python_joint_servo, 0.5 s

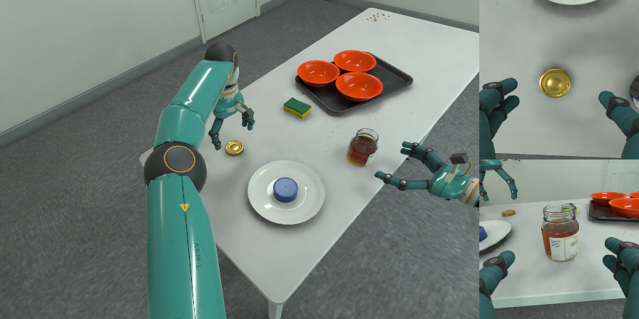R joints 52 75 -23 119 51 -15 112, 607 -161 64, 71 67 -21, 68 -73 -1, 107, tips 0 -62 145, 12 61 147, -12 61 147. L joints 135 48 -102 36 -65 90 149, 712 256 82, 1 0 -100, -70 71 -1, 96, tips 0 57 145, 12 -57 147, -12 -56 147. Torso joints 269. Camera 178 176 611, 64 8 -77, 3 -100 -9
right.servo_j([0.908, 1.312, -0.404, 2.080, 0.894, -0.268, 1.956])
right.gripper.move(0.107)
right.move_thumb(0.000, -0.062, 0.145)
right.move_index(0.012, 0.061, 0.147)
right.move_middle(-0.012, 0.061, 0.147)
left.servo_j([2.356, 0.837, -1.788, 0.629, -1.138, 1.571, 2.607])
left.gripper.move(0.096)
left.move_thumb(0.000, 0.057, 0.145)
left.move_index(0.012, -0.057, 0.147)
left.move_middle(-0.012, -0.056, 0.147)
torso.move(0.269)

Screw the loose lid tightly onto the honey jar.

right.servo_j([1.114, 1.141, -0.545, 1.920, 0.875, -0.332, 1.895])
right.gripper.move(0.092)
right.move_thumb(0.000, -0.056, 0.145)
right.move_index(0.012, 0.052, 0.147)
right.move_middle(-0.012, 0.054, 0.147)
left.servo_j([2.256, 0.728, -1.777, 0.427, -1.137, 1.537, 2.506])
left.gripper.move(0.083)
left.move_thumb(0.000, 0.052, 0.146)
left.move_index(0.012, -0.049, 0.147)
left.move_middle(-0.012, -0.047, 0.147)
torso.move(0.268)
